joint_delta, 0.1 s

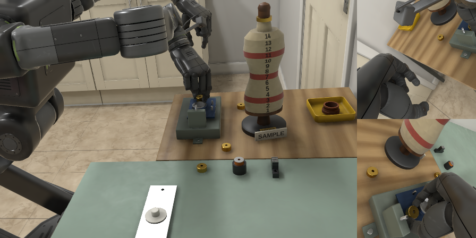R joints 103 -2 -101 93 70 -108 141, 465 36 59, 0 0 -100, 65 -76 0, 10, tips 14 29 124, 16 65 125, 7 44 69, -10 40 61, -22 39 55. L joints 111 74 -96 126 81 -59 25, 450 245 138, 0 0 -100, -86 51 0, 18, tips 15 -24 125, 16 -70 126, 6 -44 74, -10 -41 66, -22 -39 60. Torso joints 185. Base. Camera 559 -919 518, -15 86 -48, 99 11 -10

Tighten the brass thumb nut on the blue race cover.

R539555463603434620348499t500501500i500500500m500500500r500500500l500500500 L500500500500500500500499t500500500i500500500m500500500r500500500l500500500 B500500500
